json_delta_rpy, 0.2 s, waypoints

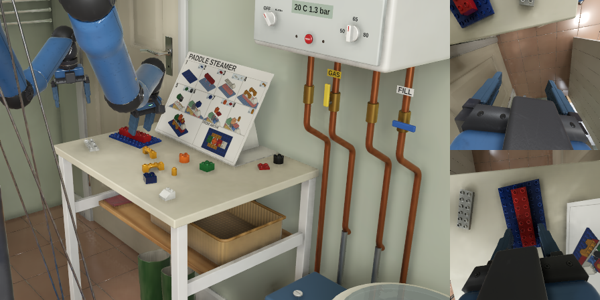R 584 114 46, 5 33 -94, 99 -15 0, 53. L 536 376 105, 8 1 -100, -81 59 -6, 94. Base. Camera -801 -1161 677, 78 52 -35, 56 -82 2

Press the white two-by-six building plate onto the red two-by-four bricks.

{"right": {"position": {"x": -23.0, "y": 12.3, "z": 15.7}, "rotation": {"roll": -0.5, "pitch": 0.0, "yaw": -3.5}}, "left": {"position": {"x": -0.1, "y": 0.0, "z": -0.1}}, "base": {"forward": 0.1, "left": 0.0, "turn_left": 0.0}}
